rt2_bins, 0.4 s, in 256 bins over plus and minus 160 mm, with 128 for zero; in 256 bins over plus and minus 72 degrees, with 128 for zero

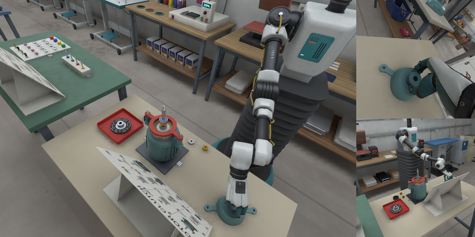R 660 -50 57, 0 0 -100, 89 45 0, 35, tips 15 22 124, 25 72 125, 6 72 125, -10 41 58, -21 41 52. Base. Camera 1012 -171 770, -64 -28 -71, -48 87 8

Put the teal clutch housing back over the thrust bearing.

0 128 120 163 127 128 126 201 129 129 128 128 128 128 128 128 128 128 128 128 128 128 128 128 128 128
